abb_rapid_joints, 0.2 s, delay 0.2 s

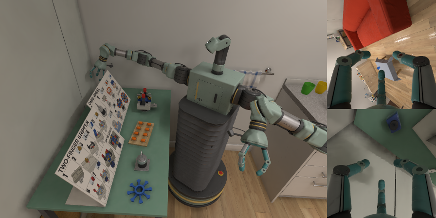R joints 103 101 -84 53 -126 91 61, 243 -876 977, 36 -29 -89, 72 69 7, 64, tips 0 -40 147, 35 20 146, -34 20 146. L joints 99 67 -68 138 -157 129 -128, 458 341 1100, 68 20 -70, -55 -50 -67, 59, tips 0 38 146, 32 -19 147, -32 -19 147. Torso joints 312. Base. Camera 990 316 1711, -64 -45 -62, -60 80 3
T_ROB_R: MoveAbsJ [102.8,100.9,-83.8,53.4,-125.5,90.9,61.3], vmax, fine, tool0;
T_ROB_R: g_MoveTo 63.7;
T_ROB_R: Set_thumb [0.0,-39.8,146.8];
T_ROB_R: Set_index [34.6,20.0,146.5];
T_ROB_R: Set_middle [-34.4,20.0,146.4];
T_ROB_L: MoveAbsJ [98.8,67.4,-67.5,138.2,-157.3,129.1,-128.4], vmax, fine, tool0;
T_ROB_L: g_MoveTo 59.1;
T_ROB_L: Set_thumb [0.0,37.7,146.4];
T_ROB_L: Set_index [32.5,-18.6,146.6];
T_ROB_L: Set_middle [-32.5,-18.7,146.6];
Set_torso [311.7];
Set_base [0.0,0.0,0.0];

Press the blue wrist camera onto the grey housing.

T_ROB_R: MoveAbsJ [104.6,103.2,-96.9,53.4,-111.0,83.9,62.2], vmax, fine, tool0;
T_ROB_R: Set_thumb [0.0,-39.9,146.8];
T_ROB_R: Set_index [34.6,19.8,146.4];
T_ROB_R: Set_middle [-34.4,19.8,146.3];
T_ROB_L: MoveAbsJ [98.8,67.4,-67.6,138.1,-157.3,129.1,-128.4], vmax, fine, tool0;
T_ROB_L: g_MoveTo 59.5;
T_ROB_L: Set_thumb [0.0,37.4,146.4];
T_ROB_L: Set_index [32.8,-18.7,146.7];
T_ROB_L: Set_middle [-32.8,-18.8,146.7];
Set_base [0.0,-0.1,0.0];
